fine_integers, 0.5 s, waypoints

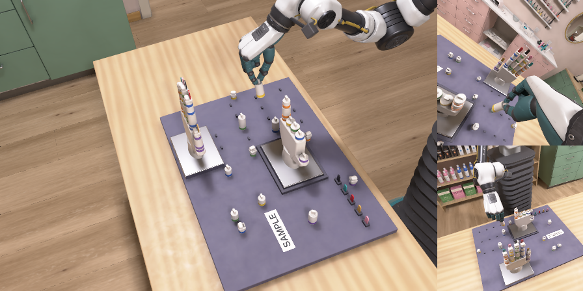R 526 -380 1060, 3 -1 -100, 98 -21 3, 0, tips 15 39 124, 21 54 126, 7 45 63, -10 43 56, -22 42 51. Base. Camera 952 329 1783, -25 -60 -76, -87 48 -9
52647,-38022,106035,24278,19602,270,0,1492,3910,12389,2097,5374,12599,674,4528,6277,-1014,4319,5601,-2184,4154,5121,0,0,0

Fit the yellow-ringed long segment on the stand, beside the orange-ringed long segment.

55371,-27549,111129,24545,19015,424,6,1741,5800,11589,1978,3377,11629,673,4487,6300,-1033,4348,5588,-2131,4117,5150,5,2,1
